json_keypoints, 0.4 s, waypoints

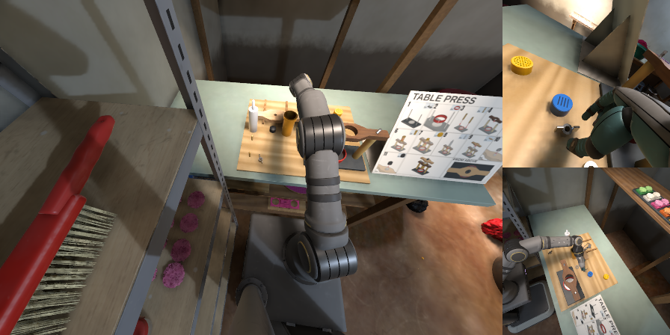R 580 -57 859, 24 -9 -97, -36 -93 0, 20, tips 13 16 104, 13 62 105, 5 37 63. Base. Camera 8 167 1392, 51 6 -86, 12 -99 0
{"arm": {"points": [551.8, -45.6, 975.4, 587.5, -38.0, 859.3, 572.7, -75.7, 859.4], "thumb": [12.9, 16.5, 104.3], "index": [12.9, 62.4, 105.1], "middle": [5.4, 36.7, 62.6]}, "base": [0.0, 0.0, 0.000]}

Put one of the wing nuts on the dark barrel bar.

{"arm": {"points": [558.9, -59.2, 937.0, 594.9, -50.7, 821.1, 579.8, -88.6, 820.8], "thumb": [13.0, 16.3, 104.5], "index": [12.8, 62.6, 105.1], "middle": [5.0, 36.7, 62.4]}, "base": [0.0, 0.1, 0.000]}
